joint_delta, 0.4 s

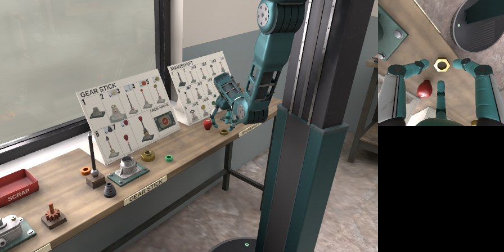R joints 98 9 91 -27 -70 -136, -22 -394 44, 0 0 -100, 75 66 0, 57, tips 0 -37 153, 32 19 152, -32 18 152. Torso joints 761. Base. Camera 720 752 739, -39 -80 -46, -90 43 2

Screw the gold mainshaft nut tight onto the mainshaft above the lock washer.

R498498444485548536485t500509500i493496500m507496500
